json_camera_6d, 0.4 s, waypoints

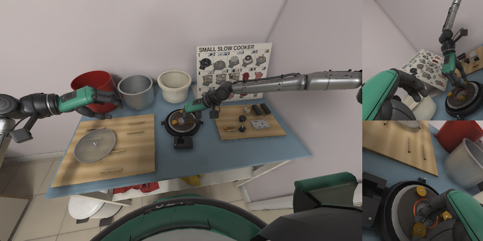R 49 3 587, 0 62 78, -96 -23 18, 17, tips 14 32 124, 24 64 125, 6 64 125, -9 40 58, -21 41 53. L -238 -35 426, 50 28 82, -72 66 21, 46, tips 15 -16 125, 24 -77 125, 6 -77 125, -10 -40 66, -21 -39 60. Base. Head -9 48. Camera 512, 1 -62 -79
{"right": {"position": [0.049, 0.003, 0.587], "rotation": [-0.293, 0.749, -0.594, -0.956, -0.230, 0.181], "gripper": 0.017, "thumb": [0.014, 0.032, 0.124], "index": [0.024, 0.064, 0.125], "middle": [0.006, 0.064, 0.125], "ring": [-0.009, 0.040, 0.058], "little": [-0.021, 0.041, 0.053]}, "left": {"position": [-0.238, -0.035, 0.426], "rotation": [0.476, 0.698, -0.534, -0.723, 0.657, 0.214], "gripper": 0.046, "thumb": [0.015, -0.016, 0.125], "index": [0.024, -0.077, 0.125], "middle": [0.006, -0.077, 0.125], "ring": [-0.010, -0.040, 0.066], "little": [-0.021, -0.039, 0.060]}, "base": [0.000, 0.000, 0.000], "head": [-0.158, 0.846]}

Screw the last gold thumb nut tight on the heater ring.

{"right": {"position": [0.050, 0.004, 0.587], "rotation": [-0.680, 0.577, -0.452, -0.733, -0.534, 0.422], "gripper": 0.002, "thumb": [0.016, 0.048, 0.119], "index": [0.022, 0.054, 0.123], "middle": [0.006, 0.056, 0.122], "ring": [-0.010, 0.042, 0.057], "little": [-0.021, 0.042, 0.051]}, "left": {"position": [-0.238, -0.035, 0.425], "rotation": [0.477, 0.699, -0.533, -0.724, 0.656, 0.214], "gripper": 0.046, "thumb": [0.015, -0.016, 0.125], "index": [0.024, -0.077, 0.125], "middle": [0.006, -0.076, 0.125], "ring": [-0.010, -0.040, 0.066], "little": [-0.021, -0.039, 0.060]}, "base": [0.000, 0.000, 0.000], "head": [-0.157, 0.846]}
